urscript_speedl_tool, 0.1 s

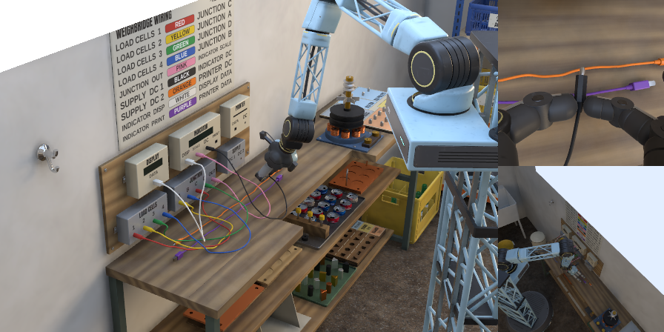R 73 1167 2241, -33 83 46, 66 -14 74, 5, tips 0 -16 158, 30 93 177, 0 12 161, -30 100 174. Base. Camera 2041, 0 45 89, 100 -1 0

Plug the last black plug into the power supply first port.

speedl(in_tool([0.135, -0.092, 0.003, 0.03, 0.02, -0.30]), a=5)
rq_move(255)
set_thumb([0.000, 0.000, 0.000])
set_index([0.000, 0.000, 0.000])
set_middle([0.000, 0.010, 0.010])
set_ring([0.000, 0.000, 0.000])
set_base([0.000, 0.000, 0.00])
